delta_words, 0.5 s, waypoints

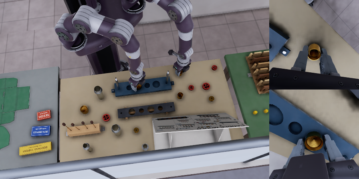R -53 1325 611, -1 100 0, -62 0 -78, 54. L 206 1334 699, -1 100 0, 80 0 60, 32. Base. Camera 2162, -5 91 40, 100 5 0

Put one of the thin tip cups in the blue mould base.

R left 14 up 42 near 25 L left 38 up 48 away 9 tipaway 0 close 10 B500500500
